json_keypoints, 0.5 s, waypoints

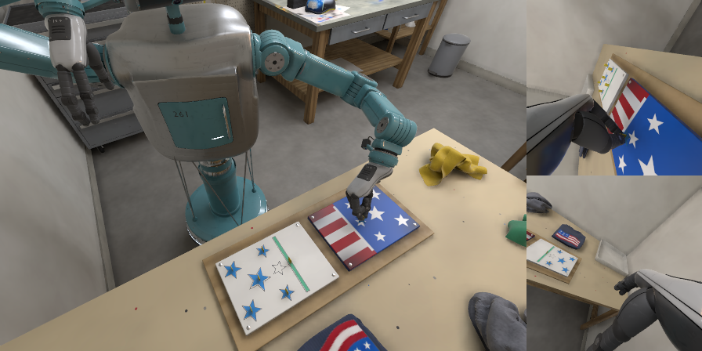R 359 -130 353, 0 0 -100, 100 0 0, 96, tips 15 -12 123, 21 106 124, 4 106 125. L 501 417 56, 40 14 -91, -44 90 -5, 0, tips 15 -40 124, 17 -52 126, 6 -43 73. Camera 826 137 615, -66 6 -75, 12 99 -2
{"right": {"points": [359.4, -130.3, 473.4, 301.3, -130.2, 353.4, 417.3, -130.3, 353.3], "thumb": [15.0, -12.0, 123.1], "index": [21.2, 105.6, 124.2], "middle": [4.0, 106.3, 125.3]}, "left": {"points": [453.6, 400.2, 164.5, 496.9, 426.1, 55.1, 505.7, 408.1, 56.2], "thumb": [15.1, -40.2, 124.1], "index": [16.5, -51.8, 125.5], "middle": [6.0, -43.4, 72.7]}}

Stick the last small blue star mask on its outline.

{"right": {"points": [359.2, -130.2, 473.5, 301.1, -130.2, 353.5, 417.1, -130.2, 353.5]}, "left": {"points": [486.5, 318.0, 181.6, 531.5, 341.7, 72.5, 540.3, 323.8, 74.1], "thumb": [16.1, -51.3, 120.0], "index": [18.4, -40.3, 121.0], "middle": [6.0, -43.4, 67.5]}}
